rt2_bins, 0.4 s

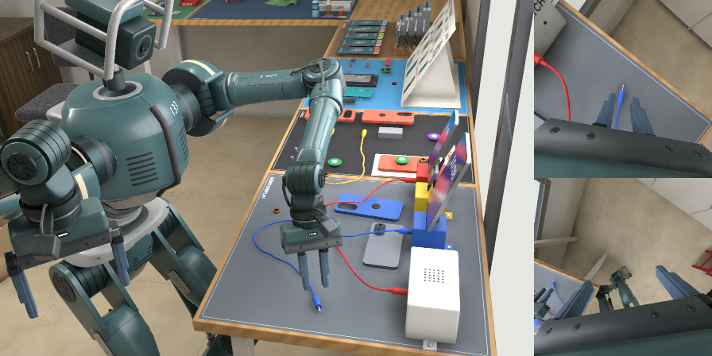R 375 -420 314, 0 -1 -100, -50 -86 1, 110. L 491 -1 58, 21 -22 -95, -73 -68 0, 27. Base. Camera 936 -747 818, -50 69 -51, 83 55 -7

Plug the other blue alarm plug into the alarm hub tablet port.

0 128 128 128 128 128 128 0 128 128 120 128 128 128 193 128 128 128
